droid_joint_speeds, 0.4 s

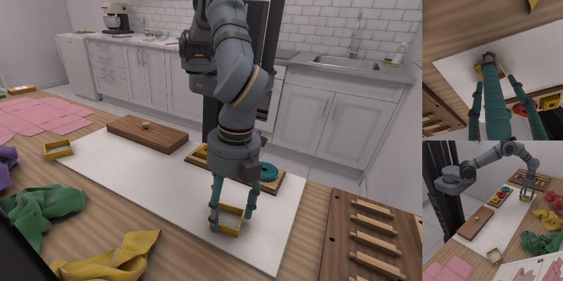R joints 0 -42 55 75 -15 58 0, 556 303 36, 0 0 -100, 44 -90 0, 84. Torso joints 744. Camera 901 440 437, -76 -41 -50, -49 87 4

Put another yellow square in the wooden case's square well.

[0.01, -0.03, 0.00, 0.02, 0.01, -0.05, 0.03, 0.43, 0.000]
